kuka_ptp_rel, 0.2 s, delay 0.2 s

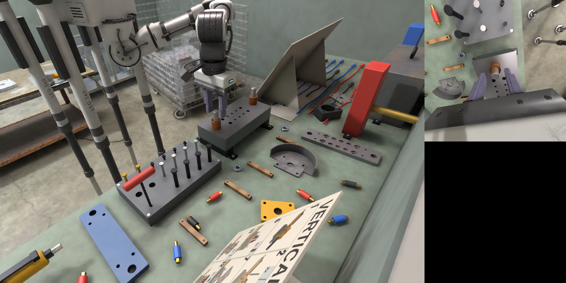R joints -45 105 81 113 73 92 35, 669 -103 985, 0 0 -100, -97 25 0, 40. Torso joints 605. Base. Camera 964 -620 1343, -41 67 -62, 87 48 -5

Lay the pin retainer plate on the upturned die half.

PTP_REL {A1 -0.06, A2 -0.07, A3 0.19, A4 0.01, A5 0.13, A6 -0.14, A7 0.10}
SET_torso({t1 17.1})
